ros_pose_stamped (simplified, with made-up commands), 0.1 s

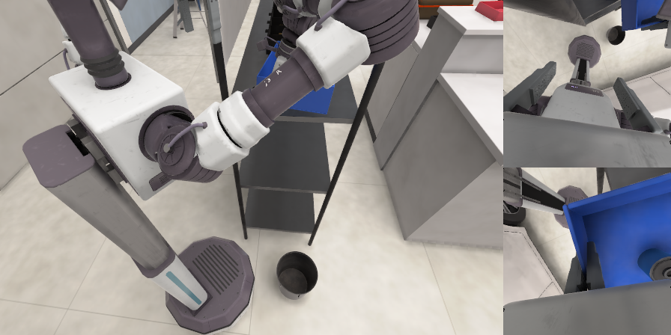R 422 -108 1304, -19 22 -96, 87 48 -6, 3. L 309 34 1494, 0 0 -100, 0 -100 0, 104. Camera -52 -508 1718, 43 47 -77, 70 -71 -4
right_pose: {position: {x: 0.4223, y: -0.1076, z: 1.3040}, orientation: {x: -0.508, y: -0.849, z: -0.045, w: 0.138}}
right_gripper: {position: 0.0033}
left_pose: {position: {x: 0.3086, y: 0.0335, z: 1.4939}, orientation: {x: -1.000, y: 0.000, z: 0.002, w: 0.000}}
left_gripper: {position: 0.1040}

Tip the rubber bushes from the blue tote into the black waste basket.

right_pose: {position: {x: 0.3661, y: -0.1207, z: 1.3184}, orientation: {x: -0.553, y: -0.819, z: -0.056, w: 0.145}}
right_gripper: {position: 0.0004}
left_pose: {position: {x: 0.3078, y: 0.0336, z: 1.4941}, orientation: {x: -1.000, y: 0.000, z: 0.000, w: 0.001}}
